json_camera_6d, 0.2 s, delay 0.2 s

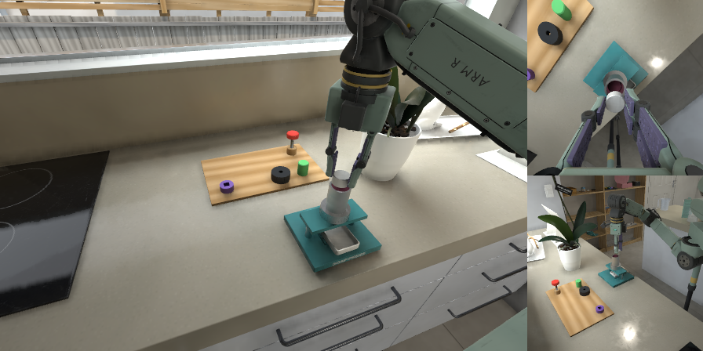R 142 -10 451, 0 80 60, 87 30 -39, 30. Base. Head 16 37. Camera 454, 0 -80 -61
{"arm": {"position": [0.142, -0.010, 0.451], "rotation": [0.490, -0.526, 0.696, 0.872, 0.299, -0.388], "gripper": 0.030}, "base": [0.000, 0.000, 0.000], "head": [0.278, 0.651]}

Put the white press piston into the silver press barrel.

{"arm": {"position": [0.149, -0.001, 0.472], "rotation": [0.490, -0.528, 0.694, 0.872, 0.297, -0.389], "gripper": 0.000}, "base": [0.000, 0.000, 0.000], "head": [0.277, 0.650]}
